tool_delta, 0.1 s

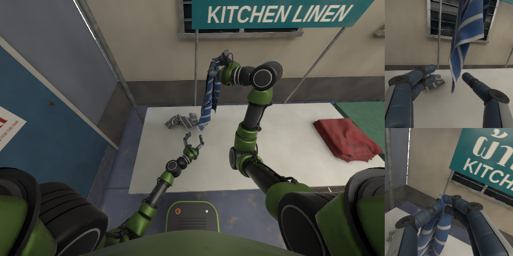R 108 289 546, -25 14 96, 86 -43 28, 0, tips 0 -18 142, 12 -4 143, -12 -4 143. L 16 688 417, 20 0 98, 98 0 -20, 50, tips 0 34 146, 12 -33 146, -12 -33 147. Base. Head 0 55. Camera 1678, 0 82 57, 100 0 0

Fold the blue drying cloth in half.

R500500500499500502500t500524488i500482488m500482489 L500500500500500500501t500500500i500500500m500500500 E500499
